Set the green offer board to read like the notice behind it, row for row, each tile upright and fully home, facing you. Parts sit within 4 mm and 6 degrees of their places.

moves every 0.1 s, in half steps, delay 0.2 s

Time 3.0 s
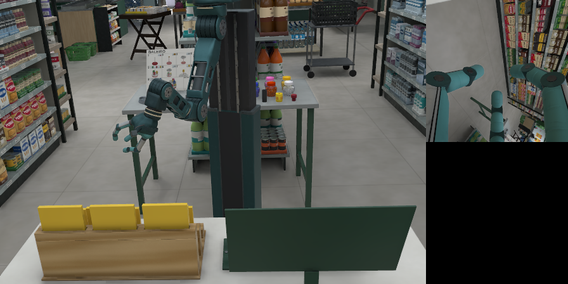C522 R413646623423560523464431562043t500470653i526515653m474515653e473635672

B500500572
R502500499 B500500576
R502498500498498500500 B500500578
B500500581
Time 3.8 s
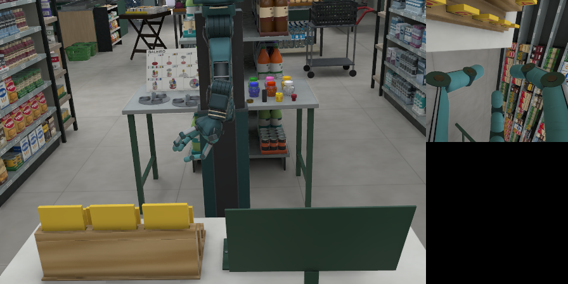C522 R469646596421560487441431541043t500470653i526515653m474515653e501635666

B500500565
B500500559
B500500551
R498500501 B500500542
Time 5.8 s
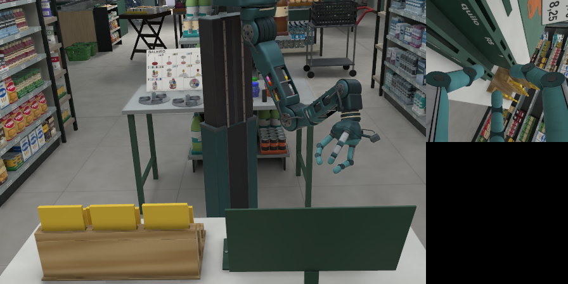C522 R578646560444560443428431498043t500470653i526515653m474515653e565635637

B531501525
B518501515
R490496504
B502501494
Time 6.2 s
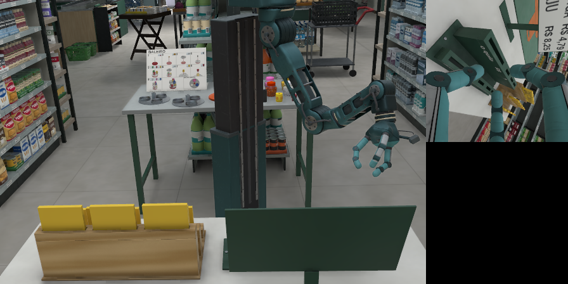C522 R607646552450560437429430490043t500470653i526515653m474515653e583635628

B503501483
B505500472
B507500463
B510500454
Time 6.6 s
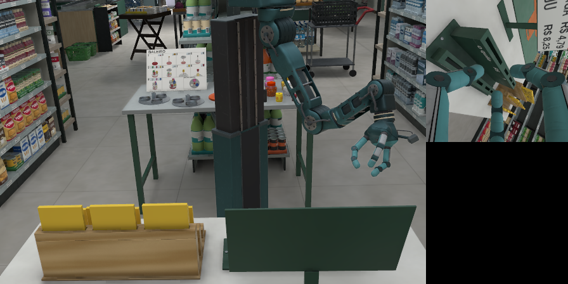C522 R603645550449560438428431492043t500470653i526515653m474515653e584635626

R500500497 B512500445
R496498499500502500500 B513500437
B514500431
B515500425
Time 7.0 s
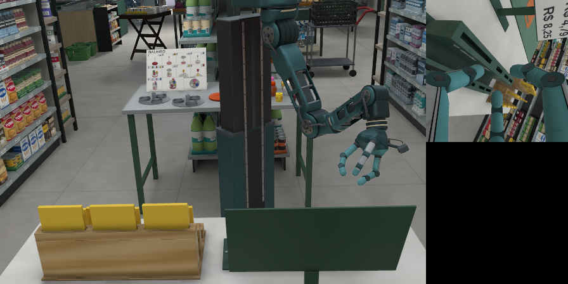C522 R588646538441560446428431502043t500470653i526515653m474515653e579635617

B516499420
R501502498 B517499417
B517499416
B517499416
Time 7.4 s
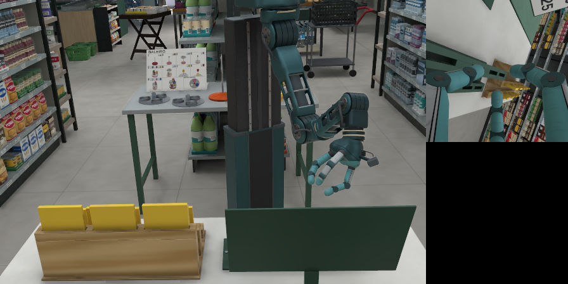C522 R560646526430560461430431518043t500470653i526515653m474515653e570635605

B517499416
B517499420
B516499424
B514499429
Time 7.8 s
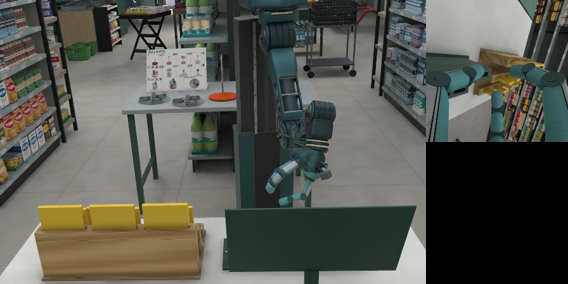C522 R529646519423560479437431534043t500470653i526515653m474515653e557635593

B513499435
B512500444
B510500453
B508500462
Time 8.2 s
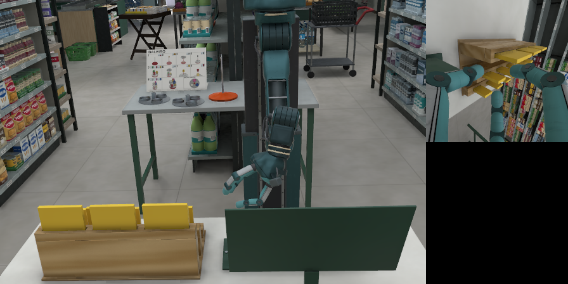C522 R501646520420560495445431546043t500470653i526515653m474515653e544635587

B506500472
R504498500 B504500483
hold
hold
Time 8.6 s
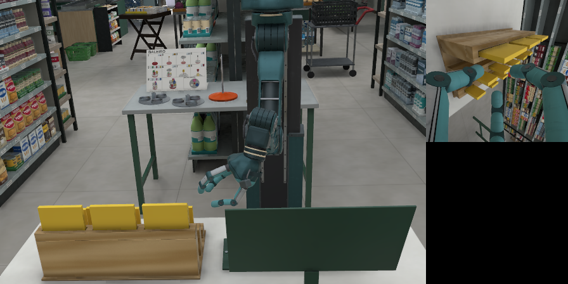C522 R488646522420560503450431552043t500470653i526515653m474515653e535635584

R502500502
hold
hold
hold
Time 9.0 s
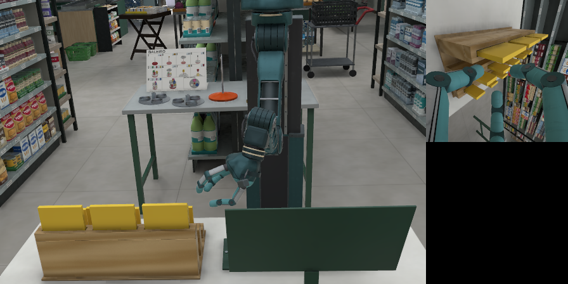C522 R487646522420560504450431552043t500470653i526515653m474515653e535635584

hold
hold
hold
R489486495
R474472490
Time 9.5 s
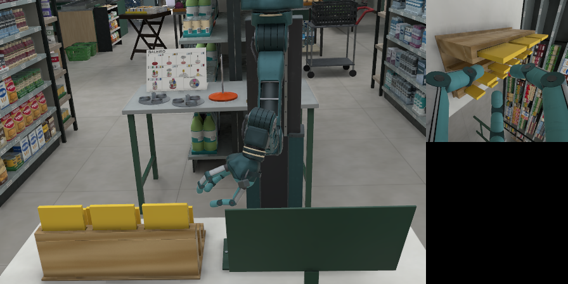C522 R487646522420560504450431552043t500470653i526515653m474515653e535635584

R451476481500502500500
R429488472500504500500
R415502470
R410514479
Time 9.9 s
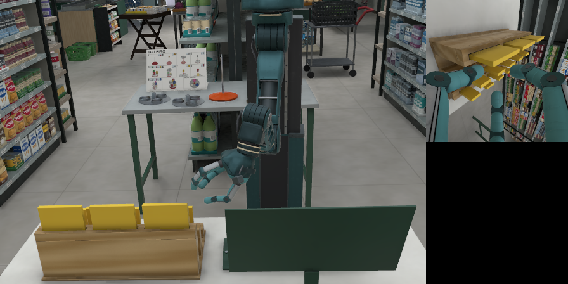C522 R482642520420560504451431552043t500470653i526515653m474515653e532632580

R417528500500498500500
R434538520
R457540522498498500500
R478536517
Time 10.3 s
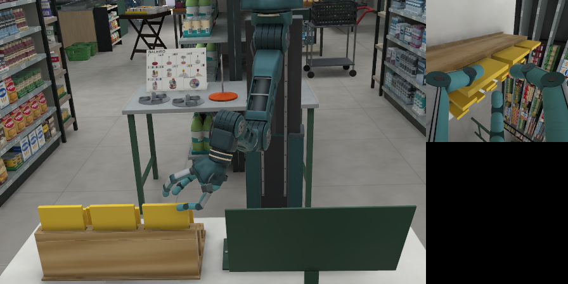C522 R466644515420560505451431553043t500470653i526515653m474515653e523627577

R493522509500498500500
R498508502
hold
hold
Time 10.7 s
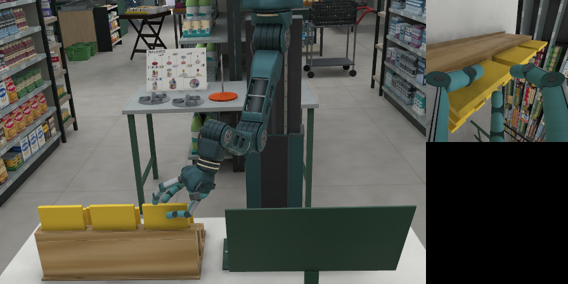C522 R457652519420560504451431553043t500470653i526515653m474515653e521630581

R500514500t500503500i497498500m503498500
R500528500t500509500i492496500m508496500
R502528500t500512500i489494500m511494500
R502516500t500512500i489494500m511494500
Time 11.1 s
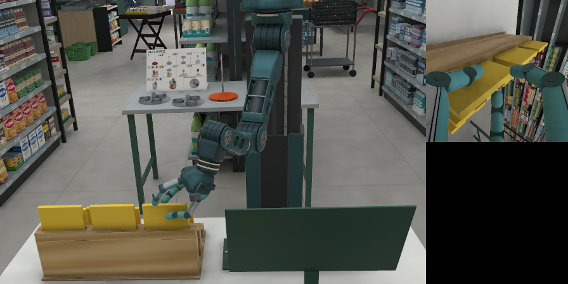C522 R457653519420560504450431552042t500471653i526515653m474515653e521630582

Rt500507497i490494496m510494496
R500502500t500502500i498499500m501499500
Rt500503499i495497498m506497498
Rt500509497i487492494m514492493
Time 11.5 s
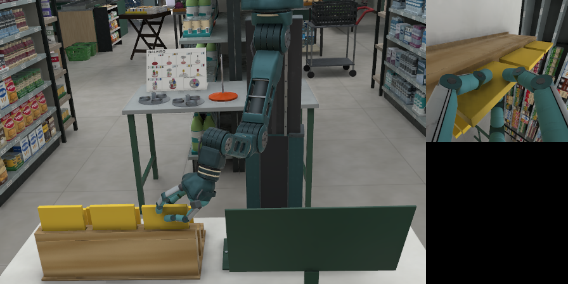C522 R458657519420560504450431552017t500484652i515509653m484509653e521631583

R500494500t500517491i477487485m524486485
R500486500t500517491i477487484m526485482
R500472498t500511494i484491489m523486485
R502462500t500506496i489494493m522487487
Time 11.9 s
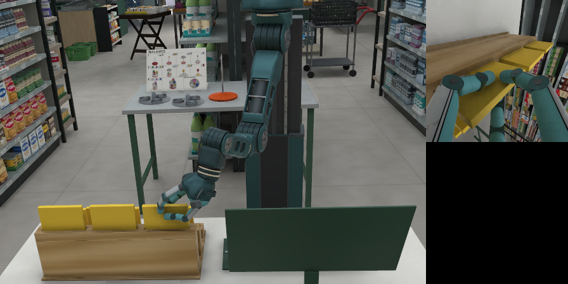C522 R458657519420560504450431552012t500488651i512507652m485509653e521631583

R508458503t500504498i491496495m520488489
R523462509t500503499i492497496m519489490
R550470523t500502499i493496496m516491492
R578478535498500502500t500501500i496498498m513493494
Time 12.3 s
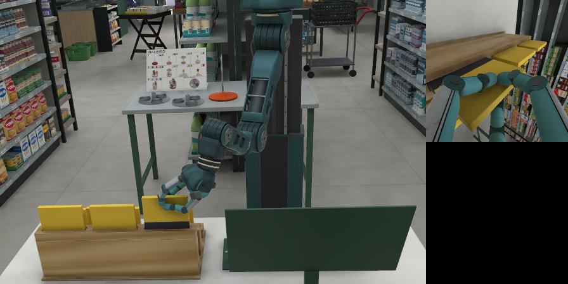C522 R458650520420560504450431552008t500491649i508505650m484509653e521630581

R595486543t500501499
R604490548499500504500i496497497m514492493
R606500547499502506500t500502499
R605512544499502506500t500501499
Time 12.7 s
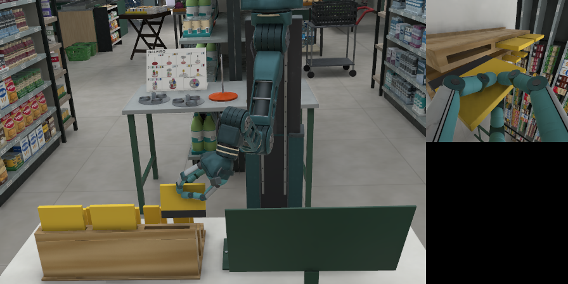C522 R473645526420560503450431553009t500490650i508505650m483510654e528635586

R607520539499500506500t500502499i494497497m515492492
R608522535499500506500t500503499
R607528527499502506500t500504498i493496496m516491491
R608534519501502504500
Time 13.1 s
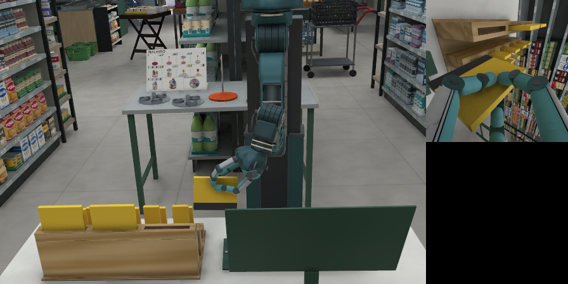C522 R496646535417556502453430554009t500490649i508505650m483510654e540642596

R609538513502502502500t500501499i495497497m514492493
R609536511504502499500t500499500i496498498m512493494
R609534511t500501499i495497497m514492493
R609532511502502498500t500503499i493496496m516491492
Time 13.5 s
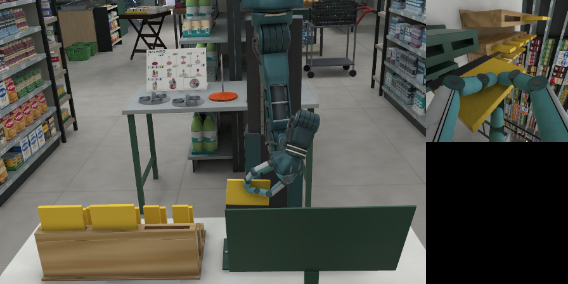C522 R516652540415553502456428554009t500491649i508505650m483510653e549644603

R609530513t500505498i491495495m518490490
R609530513502502498500
R611530512
R609530513t500503498i492496495m517490491
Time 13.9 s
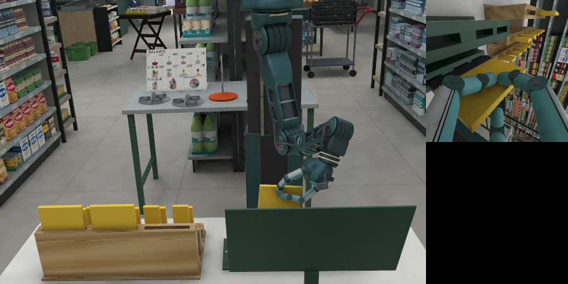C522 R542660543415553504457427554009t500491649i508505650m483510653e556643603

R607532513i493496496m516491492
R603534512502502498500t500502499i494496496
R582534508
R555532506t500503499i493496496
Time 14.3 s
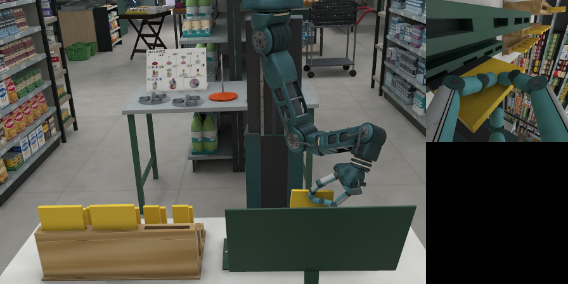C522 R566667546416553505457427553008t500491649i508505650m483510653e566640601

R527522504
R508512501
Rt500501499i496498497m513492493
Rt500499501i498499499m511494495
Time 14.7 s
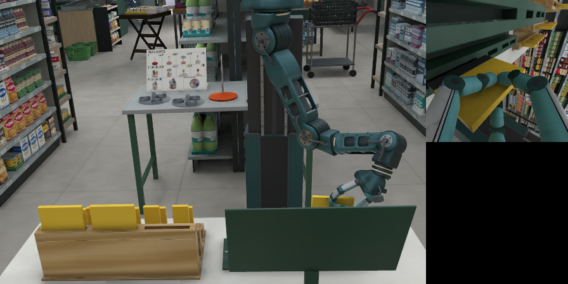C522 R579673547416553506457427553009t500491649i508505650m483510654e574637599

Rt500499500
hold
hold
R500500500506506497500t500501500i497498498
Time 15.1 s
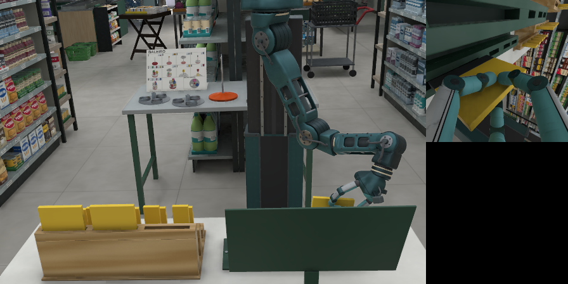C522 R579674547416554506457427553010t500490650i509505650m483510654e574637599

R500500500509510495500i496497498m513493494
R502500500507508495500t500502499i495497497m513492493
R502502500
R500502500t500501500i496498498m512493494
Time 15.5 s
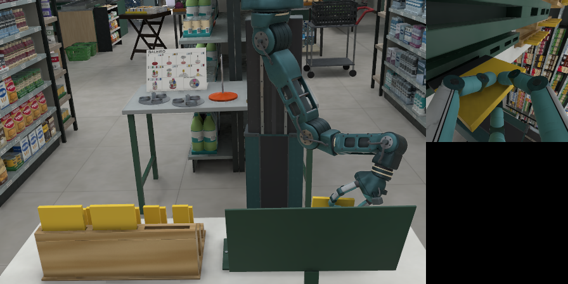C522 R579674547417555510457426553010t500490650i509505650m483510654e574636597

hold
hold
R500502500501500504500i497498498
R502504500501500506500t500500499m511494495
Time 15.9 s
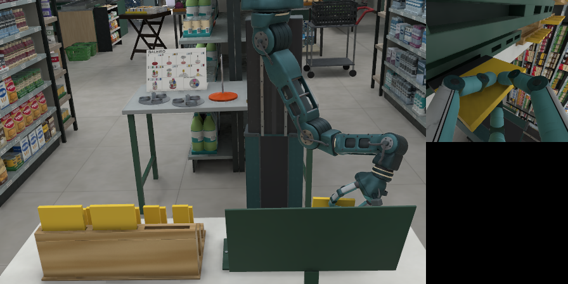C522 R580674547418556513458426552009t500490650i509505650m483510654e574636597

R504508501501500506500t500499500i498499499
R506512501500500502500m510494495
R510514501t500501500i497498498m512493494
R512514500i496498498m513493494
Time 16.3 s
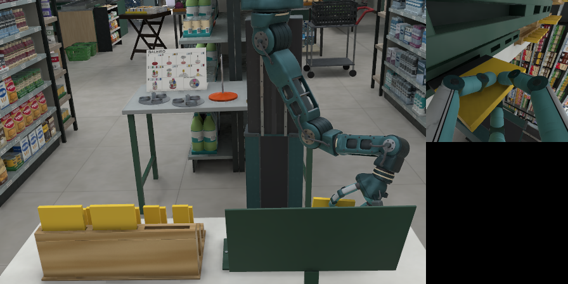C522 R580675547416553513460424552010t500490650i509505650m483510654e575635596

R504514499499500496500
R494516501499500492500
R488522500498500488500m512493494
R488526500500500488500i497498498
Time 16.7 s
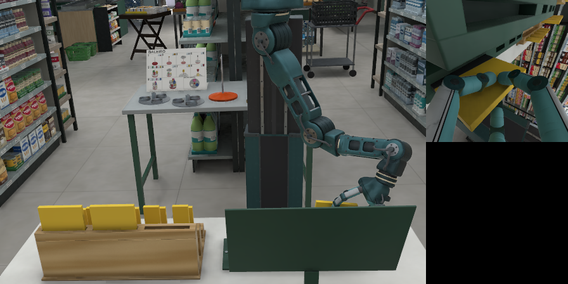C522 R582678547417554513459425552010t500490650i509505650m483510654e576634596

R492516501
R496506501i497499499m511494495
Rt500499500
hold
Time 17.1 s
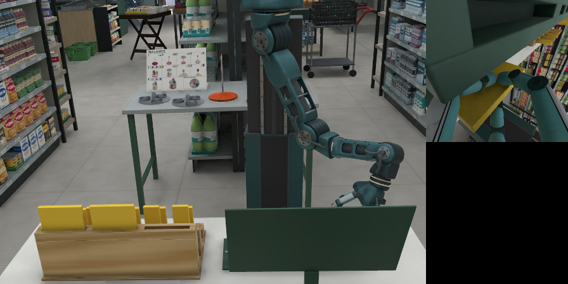C522 R580683547421560513454428552009t500490650i509505650m483510654e573636597

hold
R500500500t500495501i502501500m506496496
R500498500t500487502i511506501m497501498
Rt500482502i516509502m491505499
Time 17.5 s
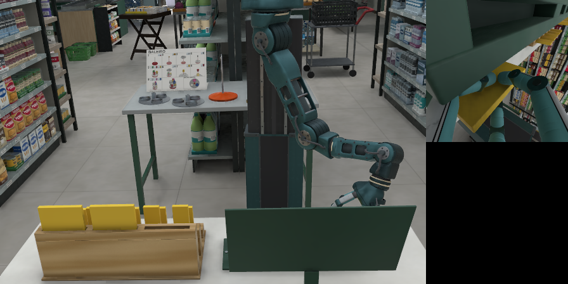C522 R580683547421560513454428552010t500489650i509505650m483510654e573637597

Rt500486502i516509503m490506500
R500498500i510506502
R500494500i504502500m497502500
R498476498498500500500t500499500
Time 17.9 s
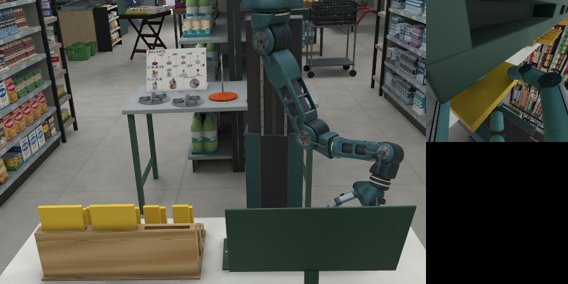C522 R580683547421560513454428552040t500471652i524514652m475514653e573637597

R493452497494500499500
R483426496488498498500
R469410496480498499500
R452412501474500500500
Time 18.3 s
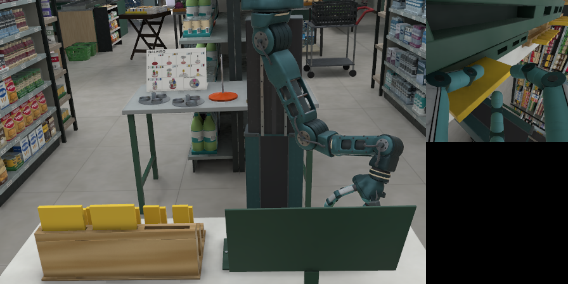C522 R579675547421561511453430554044t500470653i526515652m474515652e572637598

R436424507472502500500
R416450518470504500500
R399474527469506498500
R391496532473508498500
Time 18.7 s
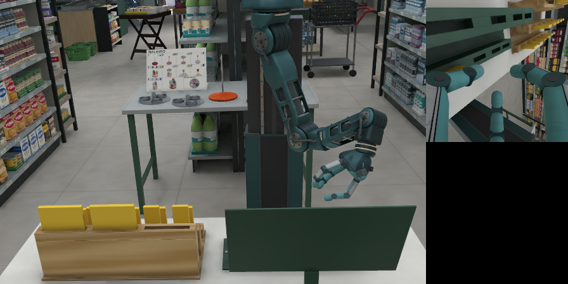C522 R568658547423563499452443566044t500470653i526515652m474515652e567641603

R389508532476512499500
R389514532480516501500
R391514530486518500500
R391510526488520502500
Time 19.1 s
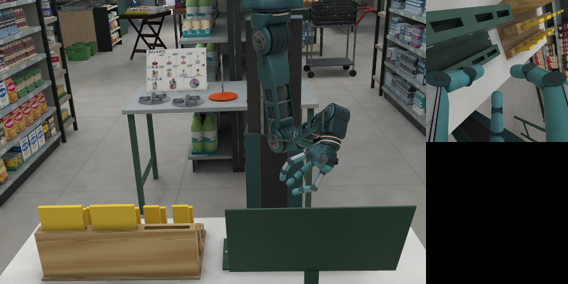C522 R548657553424564492455456578044t500470653i526515652m474515652e552647617

R391508526490522503500
R391506526492524503500
R393506527490526503500
R393510531488524504500
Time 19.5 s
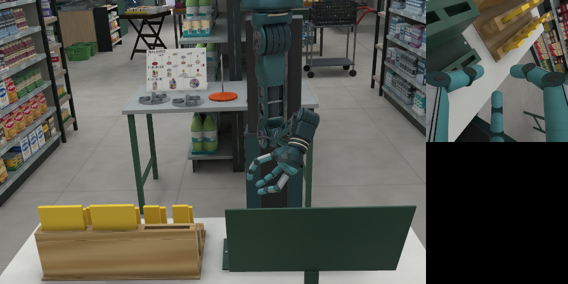C522 R521660560423563499470465589044t500470653i526515652m474515652e543648630

R394514535487522506500
R395518539482520505500
R397526539479518505500
R399536531477516505500
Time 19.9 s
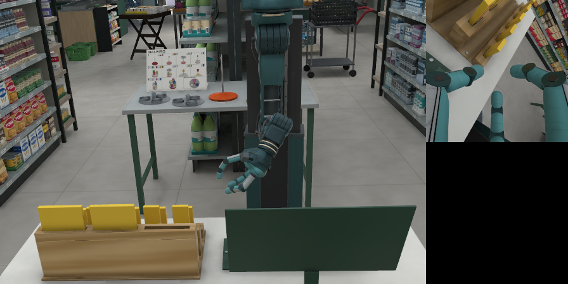C522 R498662567422562507487473595044t500470653i526515652m474515652e543648639

R402546518475514506500
R409556503477514505500
R424564489478512503500
R447558481484506502500
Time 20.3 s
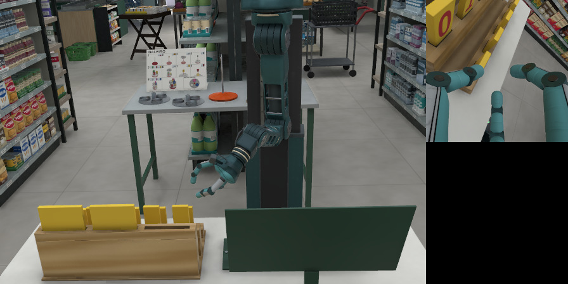C522 R477670573421561506500490599044t500470653i526515652m474515652e550646645

R472548486490502501500
R489528492
R498510498498500500500
hold
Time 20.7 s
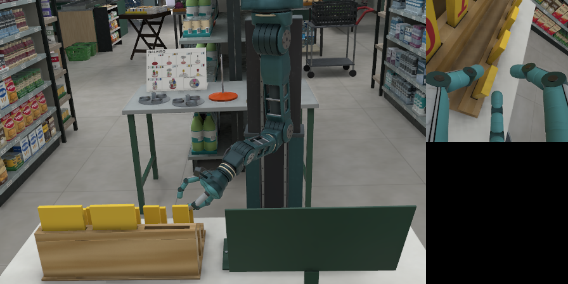C522 R467680570420560504505499600044t500470653i526515652m474515652e551647640

hold
hold
R500500498
R500508498t500506500i496498500m505497500
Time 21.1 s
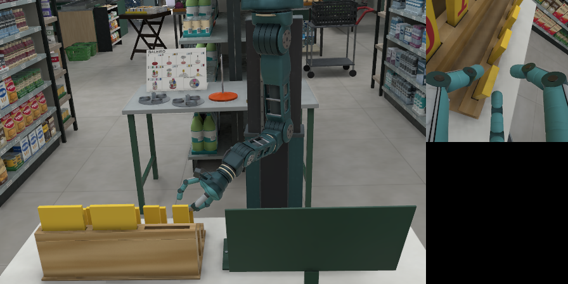C522 R467681570420560504505500600044t500470653i526515652m474515652e551647640

R500520498t500511500i491495500m510494500
R500524498t500512500i490494500m510494500
R498518498i490494500m510494500
R498510500t500505500i496498500m505497500
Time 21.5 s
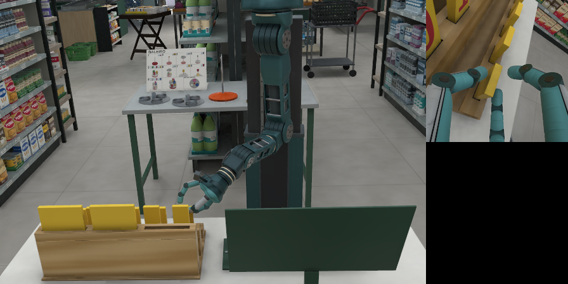C522 R467684570420560504505500600030t500478653i521512652m480512653e551647640

R500506500t500501500i496498500m504498500
Rt500511495i489494494m511493493
Rt500520489i478487485m522487485
R500496500t500522488i478487485m522487484
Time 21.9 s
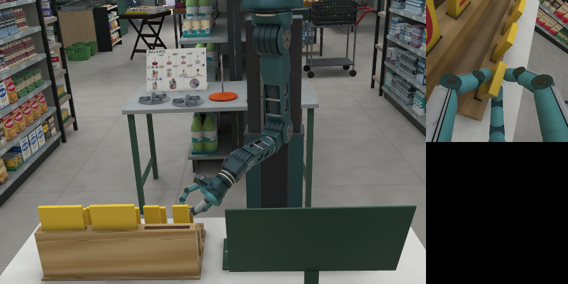C522 R467686570420560504505500600017t500482653i515508653m486508653e550647639

R500490500t500520489i484490489m516490489
R500480500i490493493m511493492
R500468500t500521490i492494495m509493494
R504456497i493493495m508493494
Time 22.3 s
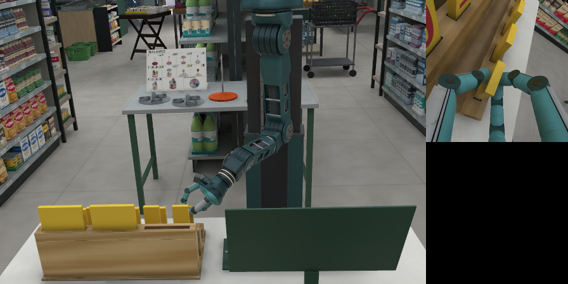C522 R467685570420560504505500600007t500481653i507504648m493504649e550647640

R509448491i494493495m507492494
R521442477i495493496m506492495
R536438458500500502500t500520489i496493496m506492495
R549434447i496492496m505492495
